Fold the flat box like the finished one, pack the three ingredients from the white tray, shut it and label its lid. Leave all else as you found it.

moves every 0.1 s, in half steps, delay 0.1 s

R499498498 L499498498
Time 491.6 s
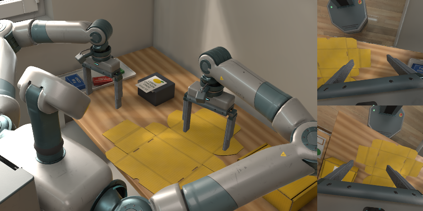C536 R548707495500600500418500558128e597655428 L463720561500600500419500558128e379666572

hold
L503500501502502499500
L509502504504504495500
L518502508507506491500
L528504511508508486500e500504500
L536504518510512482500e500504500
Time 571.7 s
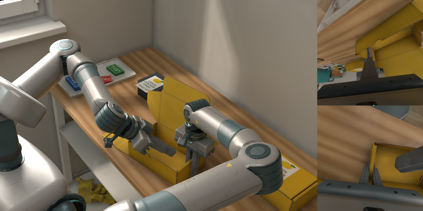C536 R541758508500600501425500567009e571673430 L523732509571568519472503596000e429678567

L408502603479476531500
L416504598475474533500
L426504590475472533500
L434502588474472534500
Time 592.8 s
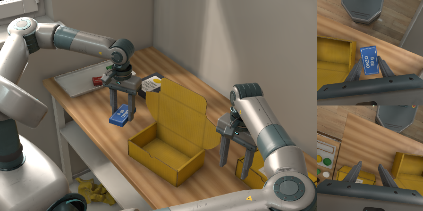C536 R568722477501600500425500566064e576659392 L482734553500600500409499543055e400663572

L609498412499520498500e627496464
L609498412499520498500e626498458
L610498411499520498500
L610498411499520498500
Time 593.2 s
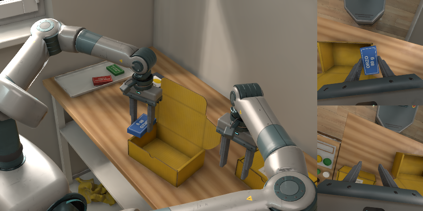C536 R568722477501600500425500566064e576659392 L500734539500600500415500552055e420661567

L609498412501520497500
L606502416501518497500
L595518425501516497500
L579542437500514500500e587526446
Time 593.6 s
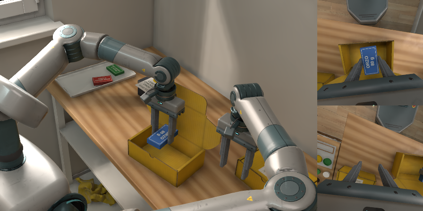C536 R568722476501600500425500566064e576659392 L518734525500600500421500562055e440662557

L550572459e560540467
L524592479
L505594492501502497500
L497582499
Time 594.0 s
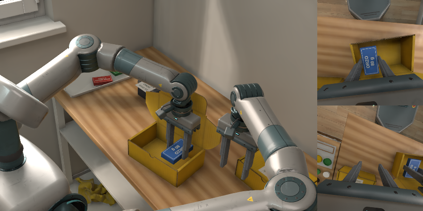C536 R568722476501600500425500566064e576659392 L529744516499600500425499566055e452667551

L496564500
L497548499
L497528499
hold
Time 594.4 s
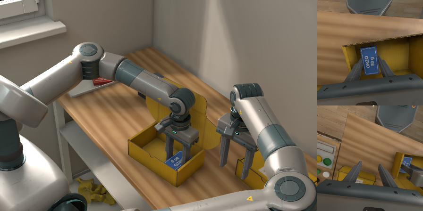C536 R568722477501600500425500566064e576659392 L529756516500600500425500567055e453674552

hold
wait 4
L497498502
L495498503
hold
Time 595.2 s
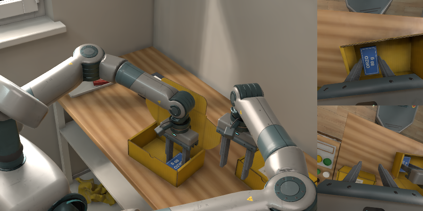C536 R568722476500600500425500566064e576659392 L529758516500600500425500567055e453676552

hold
hold
hold
L497498499500500500510
L497498499500500500507
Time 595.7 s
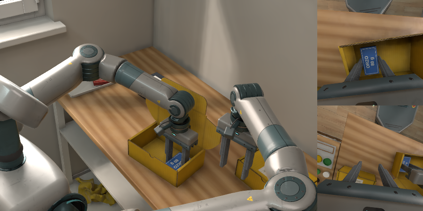C536 R568722476500600500425500566064e576659392 L529758517500600500425500567055e452676552

hold
hold
L497482499
L497456499
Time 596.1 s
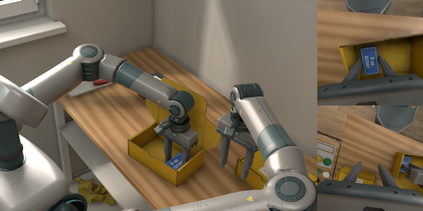C536 R568722476501600500425500566064e576659392 L529758517500600500425500567062e452676552

L498420501
L498388501
L487380510500494500503
L466396525500482500500
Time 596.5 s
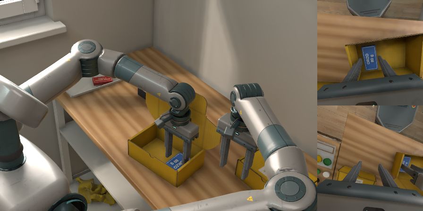C536 R568722476500600500425500566064e576659392 L529748517500600500425500567062e451670552

L441430542500470500504e440452528
L423462558500460500500
L410484565500454500504
L408494568498452501500
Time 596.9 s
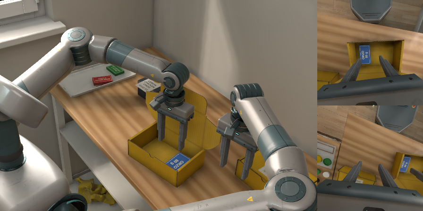C536 R568722476500600500425500566064e576659392 L522734522501600500417500556070e443661555

L408496568498452501504
L410498567498452501500
L410498567500450500504
L409498566501450502500e405492533
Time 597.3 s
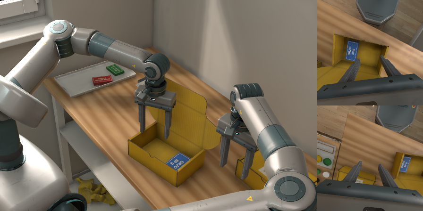C536 R568722476500600500425500566064e576659392 L508734533501600500405501532078e427660563

L409498566501450502504
L409498566501450502500
L410498567500450500504
L410500567500452500500
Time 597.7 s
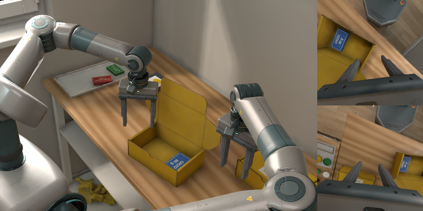C536 R568722476500600500425500566064e576659392 L493734544500600500400500504086e411659569

L413498568500452500504
L415498569500452500500e409504512
L418498570500450500500
L422500572499450503500
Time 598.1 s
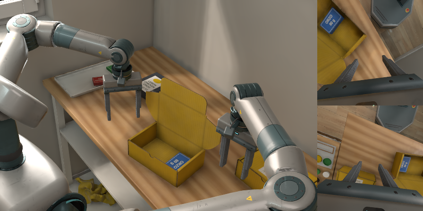C536 R568722477500600500425500566064e576659392 L479734556501600500403501477094e395660572

L429498572499450503504
L434498574501450502500
L441498572500450500500
L444498570502452499500e452506498
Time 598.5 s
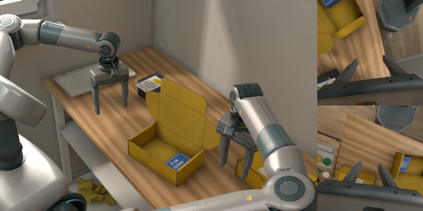C536 R568722477501600500425500566064e576659392 L467734567500600500413500450098e382662573

L449498570500452500500
L455498569501452502500
L459498568501450502500
L464498568501450502500
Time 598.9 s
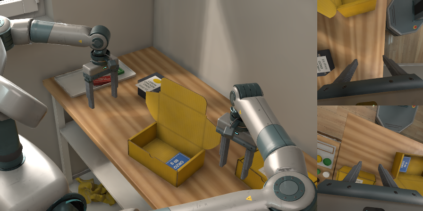C536 R568722477501600500425500566064e576659392 L459734579500600500430500428098e374663572

L464498568502450499500
L465498567502450499500
L467498566502452499500
L469498565500452500500e495498499
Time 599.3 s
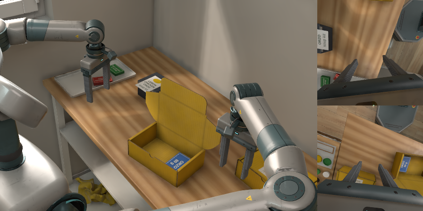C536 R568722477501600500425500566064e576659392 L453734591500600500453500412098e370664572

L469498565501452502500e497500499
L469498565501450502500
L469498565503450501500
L467498566502450499500
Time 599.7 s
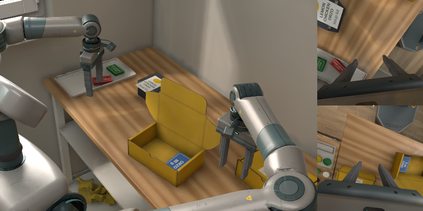C536 R568722477501600500425500566064e576659392 L448734601500600500479500402098e368665572

L467498566502450499500
L465498567500450500500
L465498567501452502500
L466498569501452502500
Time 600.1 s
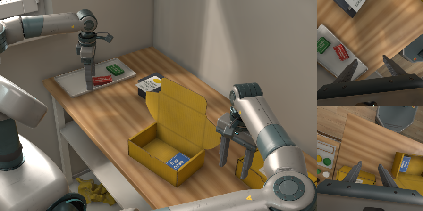C536 R568722477501600500425500566064e576659392 L443734613500600500507500400098e367666572

L467500570503452501500e521500504
L466500571502450499500
L463502575502450499500
L461504579502450499500
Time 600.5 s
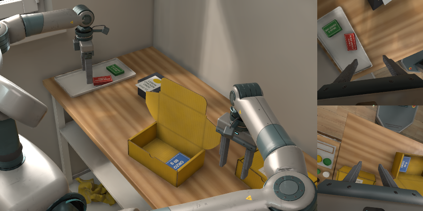C536 R568722477501600500425500566064e576659392 L438734624500600500534500406098e369666573

L459510580501452502500
L462512581501452502500
L466514571501458502500
L470512560503466501500
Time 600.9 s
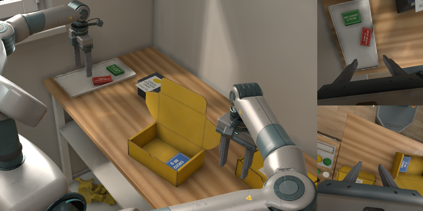C536 R568722477501600500425500566064e576659392 L431736637500600499559499419098e375668574

L480508540503476501500
hold
hold
hold
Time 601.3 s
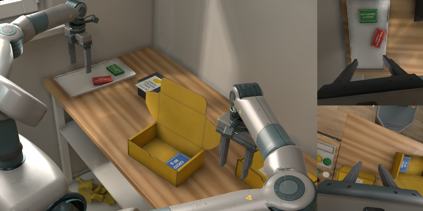C536 R568722477501600500425500566064e576659392 L428738646500600499571500430098e380671575

hold
hold
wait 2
L501496495
hold
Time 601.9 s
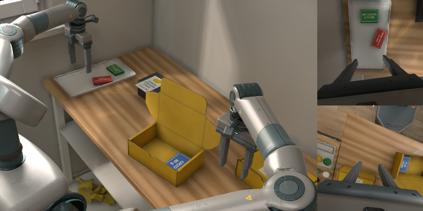C536 R568722477501600500425500566064e576659392 L428738646500600500572500430098e380671575

hold
hold
hold
B503502498
B512509491
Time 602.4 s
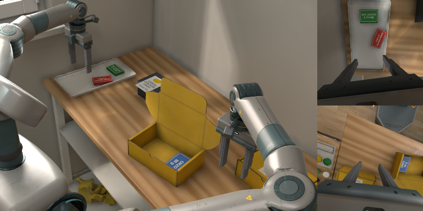C536 R568722477501600500425500566064e576659392 L428737646500600500572500430098e380671575

B525519481
B537528472
B544533467
B545534467
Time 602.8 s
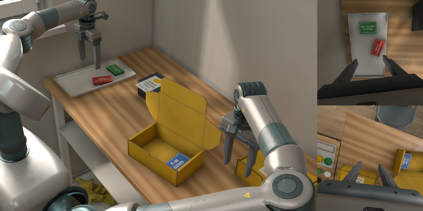C536 R572722480501600500429500570064e576659395 L440737655500600500568500427098e389671587

B541531470
B532524476
B520514484
L498492492
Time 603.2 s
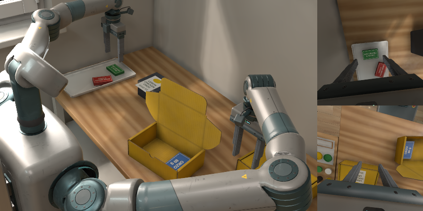C536 R580722489501600500435501576064e576659403 L463738675500600500562500421098e406670610

hold
hold
hold
hold
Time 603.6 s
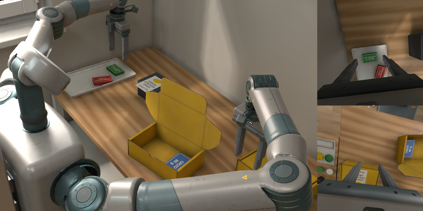C536 R580721487501600500436500577064e576659402 L466736675500600500561500421098e408670613

hold
hold
hold
hold
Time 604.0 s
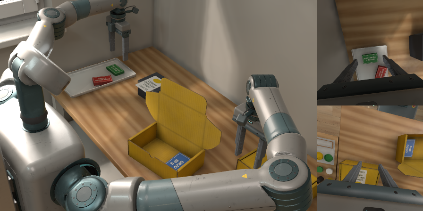C536 R581722488501600500436500577064e576659403 L467738676500600500561500421098e409671613

hold
hold
L498518497
L495538496
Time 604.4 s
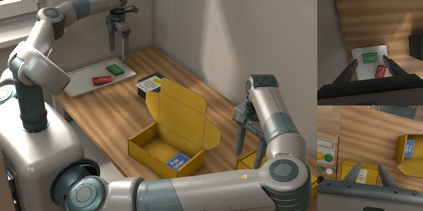C536 R581722488501600500436500577064e576659403 L466738676500600500561500421098e409671613

L492564498500498500500
L490578499500498500503
L492578498
L495568499
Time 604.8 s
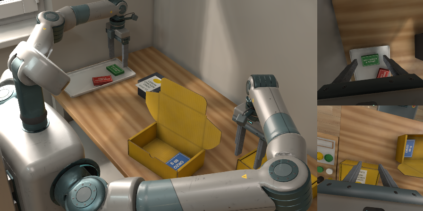C536 R581722488501600500436500577064e576659403 L466748676499600500561500421101e408675613

L496552498
L498538497
hold
L501508497
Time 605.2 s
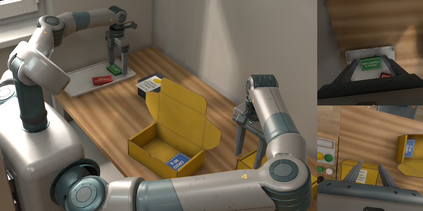C536 R581722488501600500436500577064e576659403 L465757676499600500561500421101e407679614

hold
hold
hold
L498498497500500500496
hold
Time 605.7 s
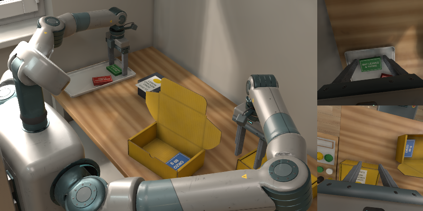C536 R581722488501600500436500577064e576659403 L465758676500600500561500421101e407680614

L498498497500500500496
hold
L499498498502500499496
hold
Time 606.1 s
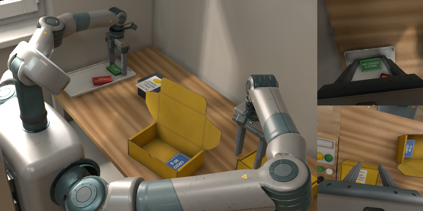C536 R581722488501600500436500577064e576659403 L465758676500600500561500421092e407680614

L499498498500500500496
L499498498500500500500
L499498498500500500496
hold
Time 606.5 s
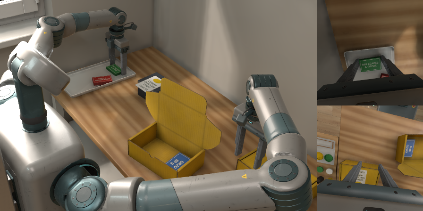C536 R581722488501600500436500577064e576659403 L465758676500600500561500421084e407680614

L499498498500500500496
hold
L499498498500500500496
hold
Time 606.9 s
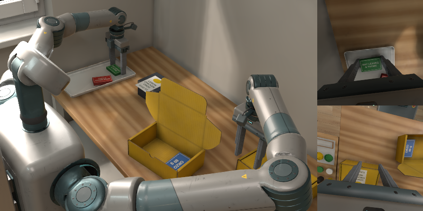C536 R581722488501600500436500577064e576659403 L465758676500600500561500421079e407680614

L500498496500500500506
hold
L500484496
L499458498
L499432498
L499414498
L501414497
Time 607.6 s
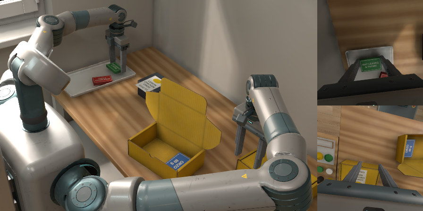C536 R581722488501600500436500577064e576659403 L465753676500600500562500421079e406678614

L500428496
L498450497
L499472498
hold
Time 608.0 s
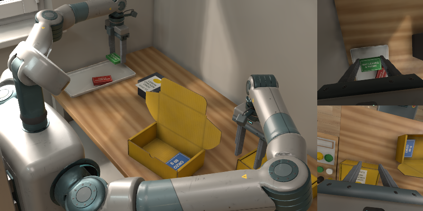C536 R581722488501600500436500577064e576659403 L465741676500600500561500421079e407673613

hold
hold
hold
L497476488500504500500
L498456473500512500500
